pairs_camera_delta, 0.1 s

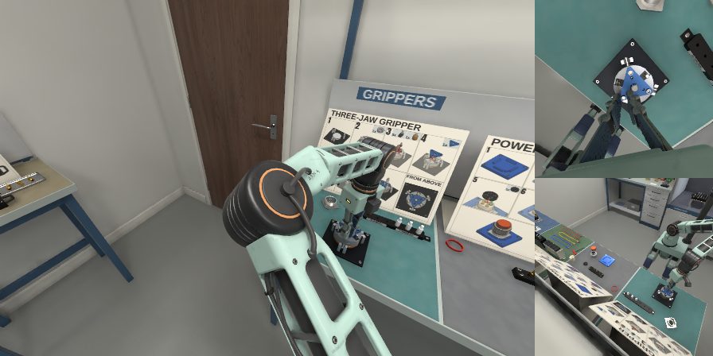R 257 169 650, 1 80 60, 88 -29 38, 14. Base. Camera 606, 0 -81 -59

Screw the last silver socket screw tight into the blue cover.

position x=+0 y=-1 z=+1 rotation rx=-0.5 ry=-21.4 rz=-16.2 grip=+1 | base forward=+0 left=+0 turn_left=+0.0
